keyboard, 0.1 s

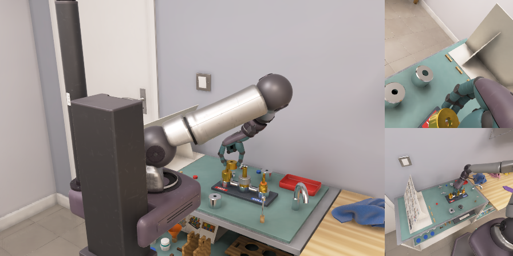R 147 567 1272, 0 100 0, -95 0 32, 35, tips 15 21 124, 24 71 125, 6 71 125, -10 42 56, -22 42 51. Base. Camera 724, 0 32 95, 100 1 0

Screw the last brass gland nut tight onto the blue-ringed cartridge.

> d22 r8 s5 q8 x14
